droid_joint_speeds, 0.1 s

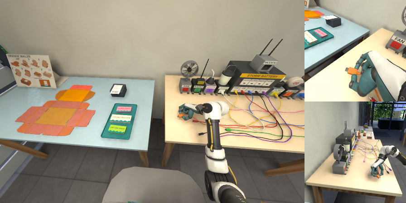R joints 18 12 111 47 -93 4, 481 -150 34, -18 43 -88, 93 38 0, 5, tips 18 32 106, 19 61 108, 7 44 64, -10 41 57, -22 41 52. Torso joints 333. Base. Camera 95 4 582, 67 6 -74, 8 -100 -1

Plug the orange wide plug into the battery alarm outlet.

[-0.06, 0.12, 0.15, -0.35, 0.22, 0.63, 1.00, 0.000, 0.000, 0.000, 0.000, 0.000, 0.000, 0.000, 0.000, 0.000, 0.000, 0.000, 0.000, 0.000, 0.000, 0.000, 0.000, 0.000, 0.000, 0.00]
